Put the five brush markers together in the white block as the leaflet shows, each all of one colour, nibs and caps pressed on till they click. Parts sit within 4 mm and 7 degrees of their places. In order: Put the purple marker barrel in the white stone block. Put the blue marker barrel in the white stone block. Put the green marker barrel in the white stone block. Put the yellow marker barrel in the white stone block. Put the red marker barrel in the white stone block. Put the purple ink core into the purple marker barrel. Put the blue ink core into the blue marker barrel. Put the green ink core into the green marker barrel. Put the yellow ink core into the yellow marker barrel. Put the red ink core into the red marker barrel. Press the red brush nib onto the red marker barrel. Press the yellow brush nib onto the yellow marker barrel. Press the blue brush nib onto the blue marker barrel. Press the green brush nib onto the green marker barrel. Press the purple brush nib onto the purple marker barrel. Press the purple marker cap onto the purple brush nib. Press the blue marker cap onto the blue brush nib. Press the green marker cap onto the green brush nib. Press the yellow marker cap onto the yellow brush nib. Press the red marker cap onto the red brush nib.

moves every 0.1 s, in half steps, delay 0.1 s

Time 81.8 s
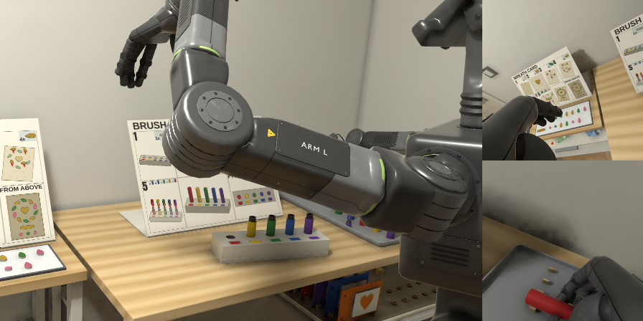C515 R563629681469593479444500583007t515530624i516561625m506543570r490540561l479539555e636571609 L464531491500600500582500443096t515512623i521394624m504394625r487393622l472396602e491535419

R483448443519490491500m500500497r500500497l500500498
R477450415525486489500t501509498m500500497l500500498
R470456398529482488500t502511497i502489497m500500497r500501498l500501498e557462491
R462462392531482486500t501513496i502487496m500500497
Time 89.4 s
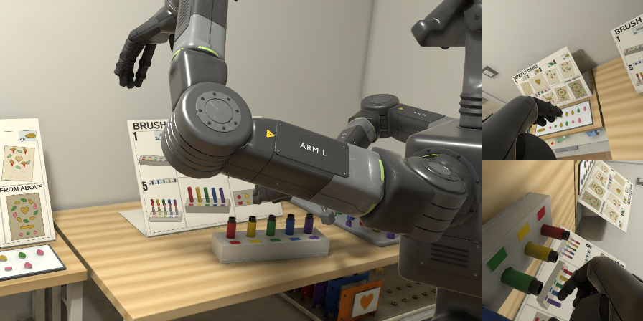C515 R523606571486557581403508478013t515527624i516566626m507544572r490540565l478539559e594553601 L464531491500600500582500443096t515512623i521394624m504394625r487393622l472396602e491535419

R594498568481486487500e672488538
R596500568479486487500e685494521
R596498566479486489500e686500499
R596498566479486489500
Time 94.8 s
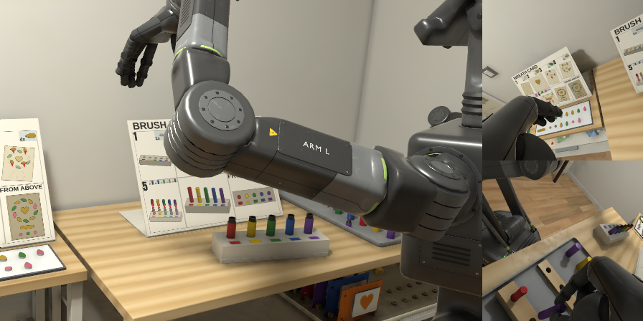C515 R638610632500600500441500419000t515535624i517556626m507544567r490540559l479539554e686561589 L465531491500600500582500443096t515512623i521394624m504394625r487393622l472396602e491535418

R412472437498500502500
R410476435
R410478435t504513495m500501498r499501499l500501499
R410480435
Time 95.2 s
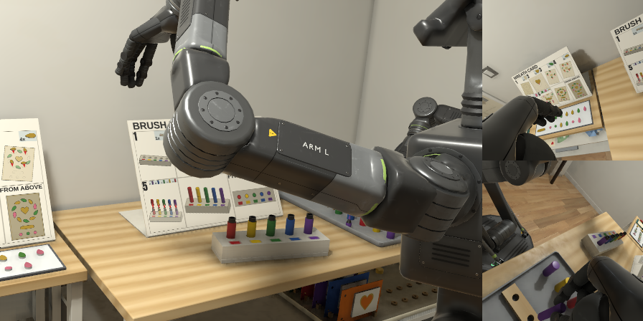C515 R620603619500600500442500419000t514535624i518556626m507544564r491541557l479540552e685562590 L465531491500600500582500443096t515512623i521394624m504394625r487393622l472396602e491535419

R410480435498500502500
R408480434t503513496r500501499l500501500
R410480435
R408478434498500502500
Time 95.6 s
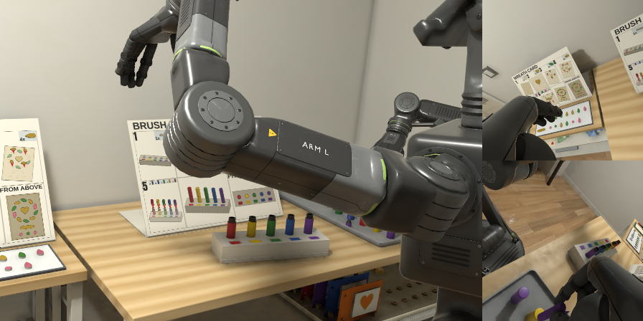C515 R601599606500600499442499419001t515535624i518556626m507545563r490542557l478541551e680559594 L465531491500600500582500443096t515512623i521394624m504394625r487393622l472396602e491535419

R410478435
R410478435
R410480435498500504500e434470532
R408480434e426464530 Le502498496
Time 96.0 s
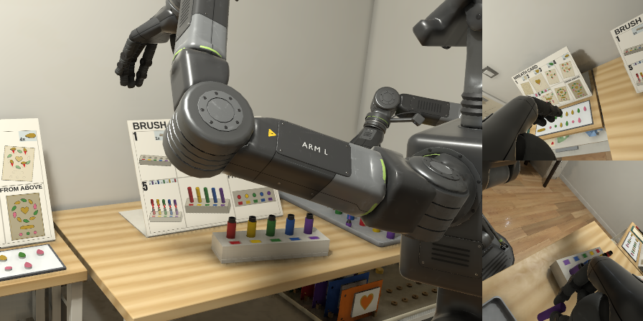C515 R582595593500600499442499419001t515535624i518556626m507545563r490542556l478542551e668554601 L465531491500600500582500443096t515512623i521394624m504394625r487393622l472396602e491535419

R410480435e420462525
R412480435
R412484437t504513496r500501499
R415494439498502502500
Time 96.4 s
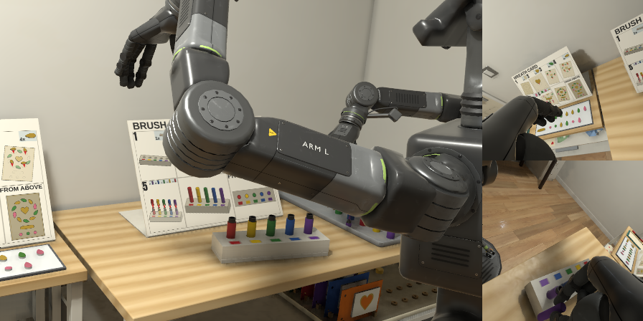C515 R563591579499600498442497419001t515535624i518556626m507545563r490542556l478542551e651546607 L464531491500600500582500443096t515512623i521394624m504394625r487393622l472396602e491534418

R433504452
R460510470e456488501
R481512485
Rt503511497i500488495
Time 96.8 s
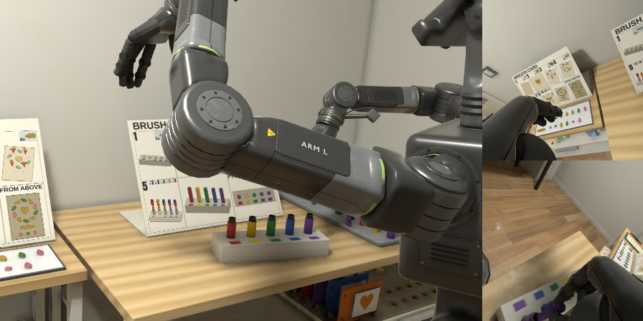C515 R548592569499600497441497419001t516535624i518556626m507545563r490543556l478542551e636542609 L464531491500600500582500443096t515512623i521394624m504394625r487393622l472396602e491534418

Rt502507498i499492497
Rt502505499i500494498m500500501r500500501
Rt501506498l501500501
Rt500506498i501494498m500500502r500499502
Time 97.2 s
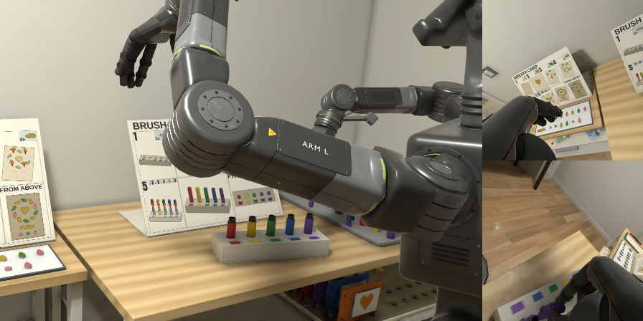C515 R548593568498600497441496419002t518534624i516556626m507545563r490543556l478542551e635542609 L464531491500600500582500443096t515512623i521394624m504394625r487393622l472396602e491534418

hold
R502498500
R504498500t499507499i501493498
Rt499507498
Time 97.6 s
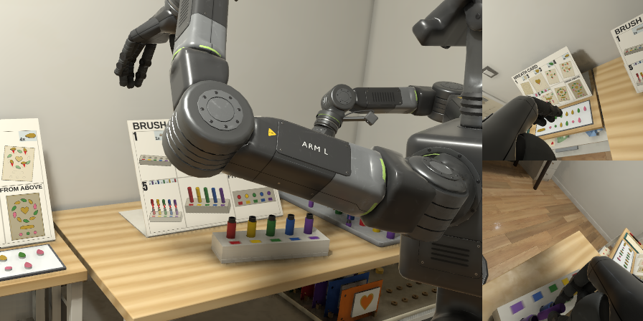C515 R548593569498600497441496419002t518534624i516556626m507545565r490542558l479542552e635542609 L464531491500600500582500443096t515512623i521394624m504394625r487393622l472396602e491534418

Ri501492497m500500499r500500499
Rt500508498
Rr500501499l500500499
Ri501492497m500500499
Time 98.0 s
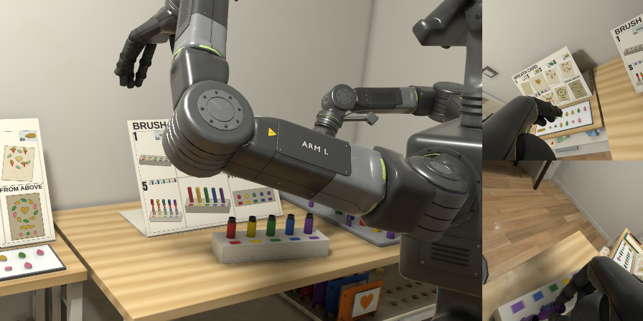C515 R548593569498600497441496419002t517534624i516556625m507545564r490542557l479542552e635542609 L464531491500600500582500443096t515512623i521394624m504394625r487393622l472396602e491534418

R502502500t500509497i501491497r499501499
R502506502
R502508502
R502508500
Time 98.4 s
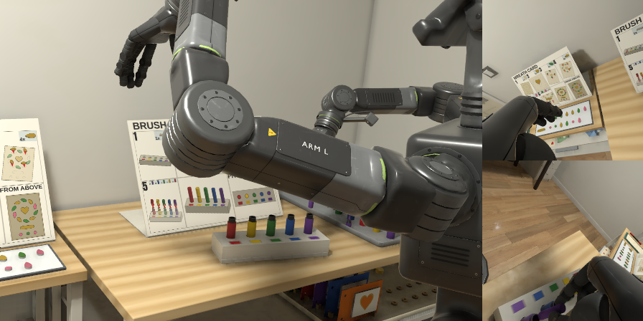C515 R548594569498600497441496419002t516534624i516556625m507545563r490543556l478542551e636543609 L464531491500600500582500443096t515512623i521394624m504394625r487393622l472396602e491534418

R502508500
R502510498
R502510498
R502510498
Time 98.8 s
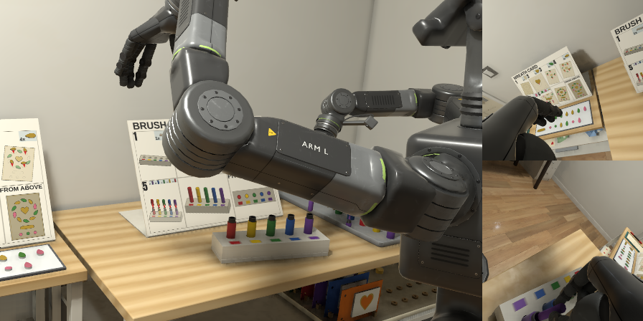C515 R548596569498600497441496419002t516534624i516556625m507545563r489543556l478542551e636544609 L464531491500600500582500443096t515512623i521394624m504394625r487393622l472396602e491534418

R502508500
R502508500
R502510498
R502510498
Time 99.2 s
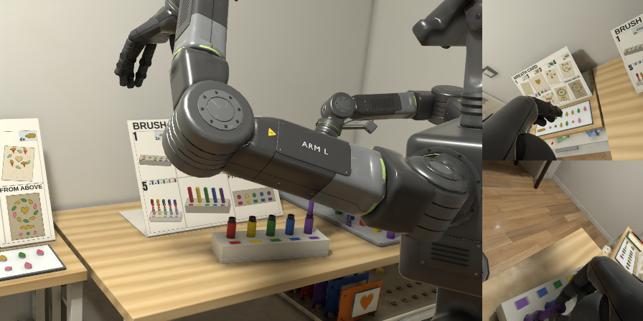C515 R548598569498600497441496419002t516534624i516556625m507545563r489543556l478542551e635545609 L464531491500600500582500443096t515512623i521394624m504394625r487393622l472396602e491534418

R502510498
R502508500
R502508500
R500510500t499508498i502490497
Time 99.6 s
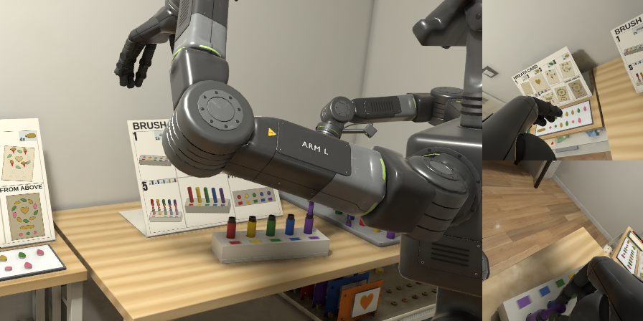C515 R548601569498600497441496419002t516534624i516556625m507545563r489543556l478542551e635546609 L464531491500600500582500443096t515512623i521394624m504394625r487393622l472396602e491534418

R500510498
R502508498
R502508498t500507498i501493498
R502510500t501506498i500494498
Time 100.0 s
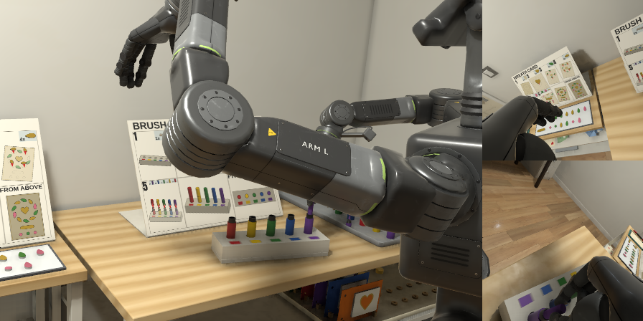C515 R548603569498600497441496419002t515534624i517556626m507545563r489543556l478542551e635546609 L464531491500600500582500443096t515512623i521394624m504394625r487393622l472396602e491534418

R502510500m500500501r500499501l500500501
R502510500
R500508498m500499502
R500508498
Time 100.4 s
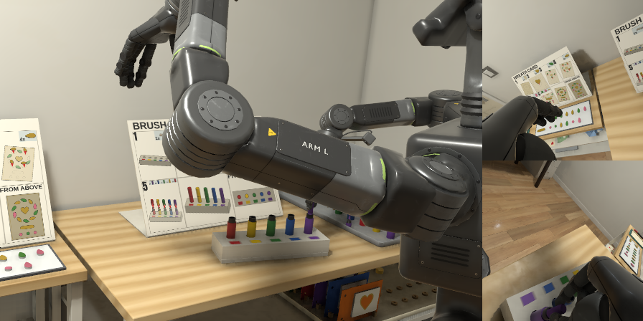C515 R548606569498600497441496419002t515533624i516556626m507545564r490542557l478542552e635548609 L464531491500600500582500443096t515512623i521394624m504394625r487393622l472396602e491534418

R502510498
R502510500
hold
hold
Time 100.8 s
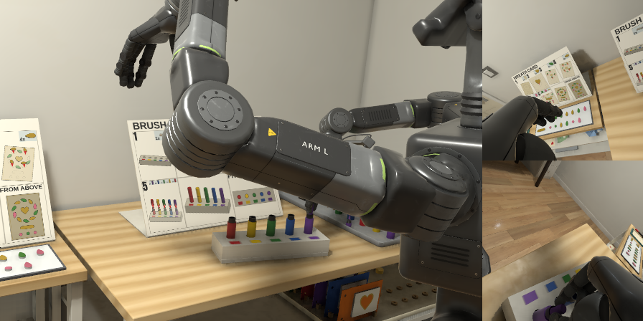C515 R548608569498600497441496419002t515533624i516556626m507544565r490542557l478542552e635548610 L464531491500600500582500443096t515512623i521394624m504394625r487393622l472396602e491534418

R502498498
hold
hold
Rt501503499i501497499
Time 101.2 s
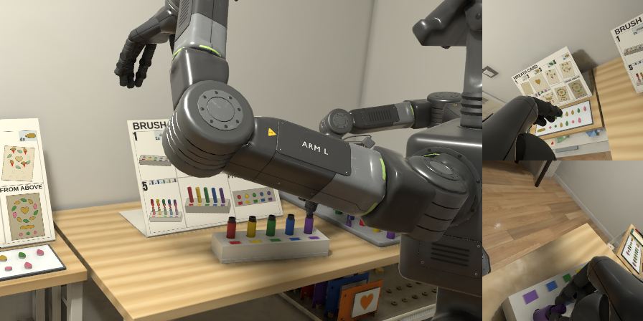C515 R548608569498600497441496419002t515533624i516556626m507544565r490542557l478542552e635549610 L464531491500600500582500443096t515512623i521394624m504394625r487393622l472396602e491534418

R502496498t500499500i500499500
Ri500501500
R502492500t500499500i500502500
R508486508500502500500t500498500i500503500e508490498
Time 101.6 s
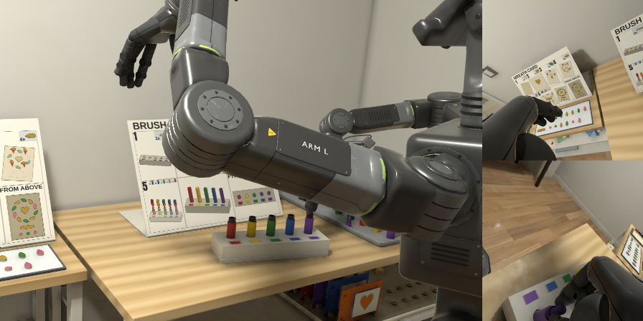C515 R548608569498600497441496419004t515532624i516557626m507544565r490542557l478542552e635549610 L464531491500600500582500443096t515512623i521394624m504394625r487393622l472396602e491534418

R515478519500506500500t500497500i499503500
R534476542500514500500t500494500i499509500m500500502r500499502l500500501
R552478567500522500500t500496500i499507499m500501504r500499504l501497503
R567490588502526500500t500498500i500502498m499500504l501497504
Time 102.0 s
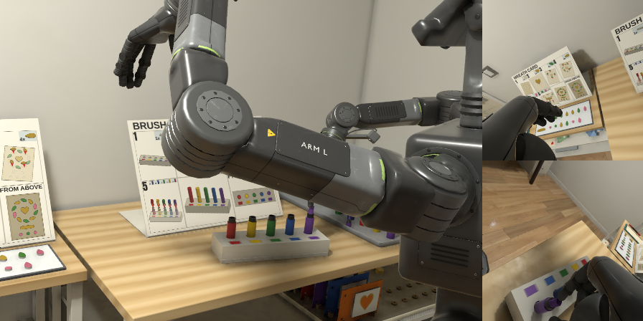C515 R553604575498600497436496424013t514527624i515566626m507544566r490542558l478542553e640547609 L464531490500600500582500443096t515512623i521394624m504394625r487393622l472396602e491534418

R571496588502526498500i500501499m499500504l500499502
R569500588500528498500r500500502l500500502
R567500590500528498500i500499500m500500502r500500502
R567502588502528498500m500500502l501500502
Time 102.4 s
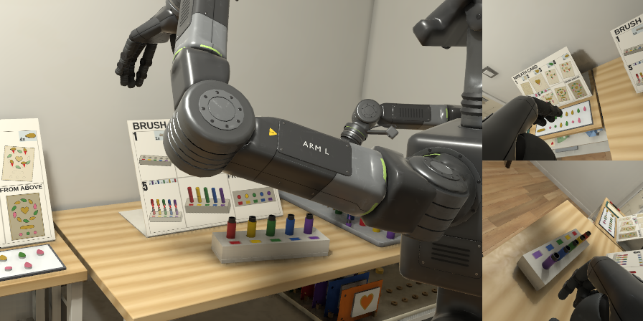C515 R567603594497600497422496438014t514526624i515568625m506544571r490541562l478539556e659552605 L465531491500600500582500443096t515512623i521394624m504394625r487393622l472396602e491534418

R569502588502528498500m500500502r500500502l501500502
R569502588500528498500t501500500m500500502r500500502
R567502588500526498500m500500502r500500502l500500502
R569502588502528498500
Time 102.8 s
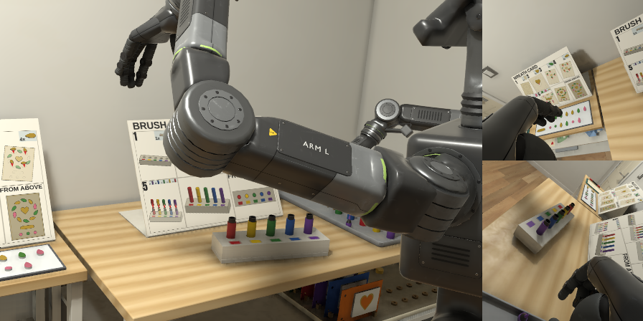C515 R581604613498600498411497455014t515526624i515567625m506544573r490541564l479539558e672556599 L465531491500600500582500443096t515512623i521394624m504394625r487393622l472396602e491534418

R567502588502528498500r500499501
R567502586502528498500
R567502590502528498500e515510489
R565500588502526498500e508508494
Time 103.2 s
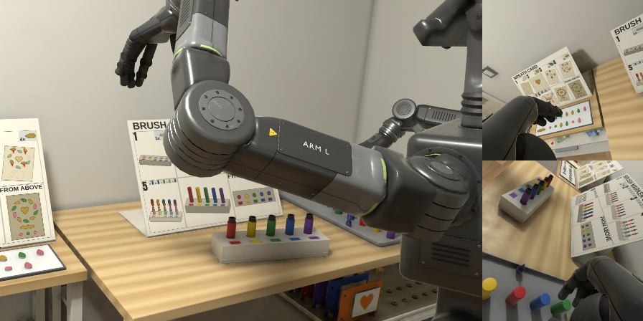C515 R596605632498600499403498474014t515526624i515567625m506544574r490540566l478539559e679558595 L465531491500600500582500443096t515512623i521394624m504394625r487393622l472396602e491534418

R567500588500526498500e502504498
R567502588500528498500e498498502
R567506586502528498500e494496506
R561512582502526498500e487494509
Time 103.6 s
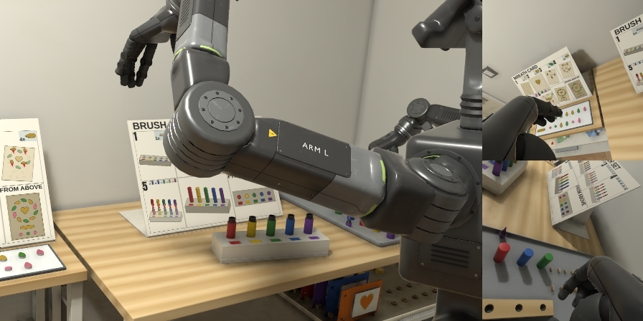C515 R610606651499600499400499494014t515526624i515567625m506544574r490540566l478539559e680559594 L465531491500600500582500443096t515512623i521394624m504394625r487393622l472396602e491535419

R556518575502524498500
R539520554502518498500
R520518527502510498500
R508510508
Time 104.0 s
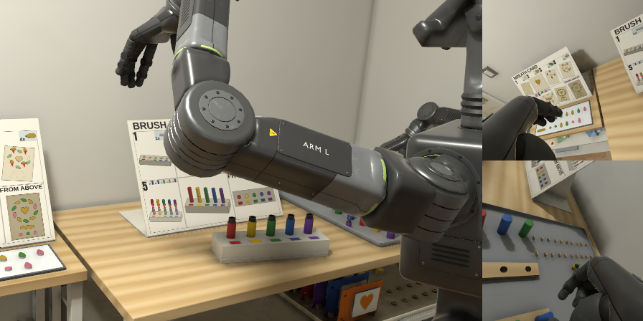C515 R620610665500600500400500509014t515526624i515567625m506544574r490540566l478539559e676558597 L465531491500600500582500443096t515512623i521394624m504394625r487393622l472396602e491534418

hold
hold
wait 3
R498496496
hold
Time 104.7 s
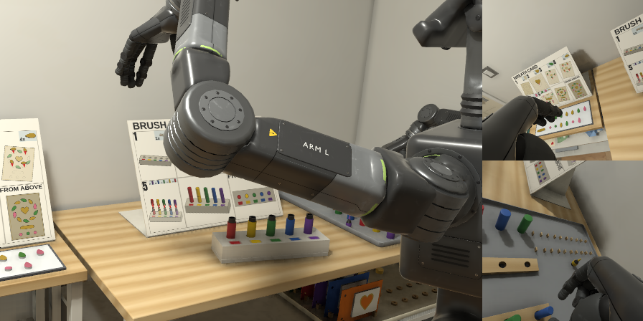C515 R621611666500600500400500510014t515526624i515567625m506544574r490540566l478539559e676558597 L465531491500600500582500443096t515512623i521394624m504394625r487393622l472396602e491535418

R498496498
hold
R498498498
R498500498
R498510498
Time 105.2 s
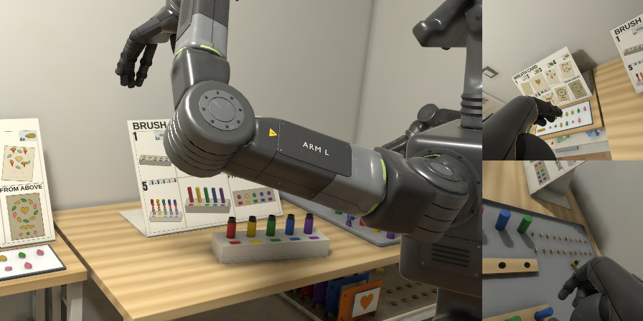C515 R621611666500600500400500510014t515526624i515567625m506544574r490540566l478539559e676558597 L465531491500600500582500443096t515512623i521394624m504394625r487393622l472396602e491534418

R500520498500502500500
R500530498
R500530498t500502500i500499500
R500524498t500504500i500496500
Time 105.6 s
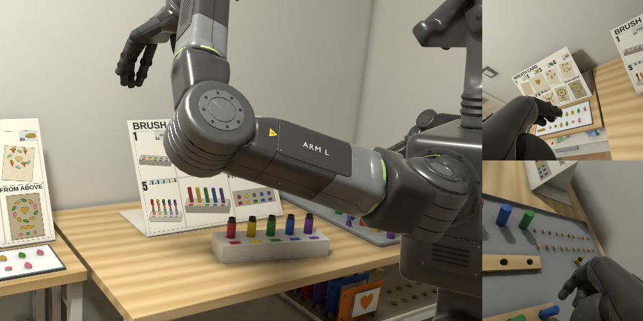C515 R620616666500600500401500511014t515526624i515567625m506544574r490540566l478539559e676558597 L465531491500600500582500443096t515512623i521394624m504394625r487393622l472396602e491534418

R500514498t500504500
R500506498t500504500i500496500
Rt500503500i500496500
Rt499503500i500496500
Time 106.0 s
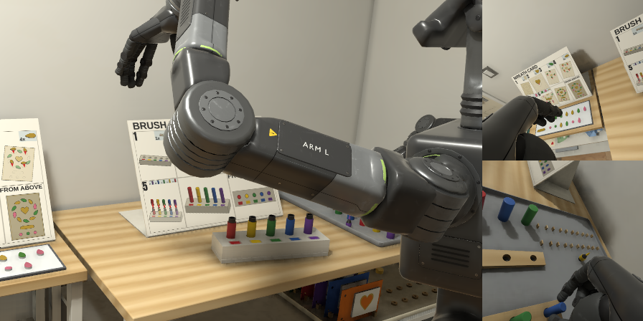C515 R621620666500600500401500511007t515531624i515563625m506544574r490540566l478539559e675558597 L465531491500600500582500443096t515512623i521394624m504394625r487393622l472396602e491534418

Rt499503500i500496500
Rt500504500i501496500
Rt500504500i500496500
Rt501500500i500499500
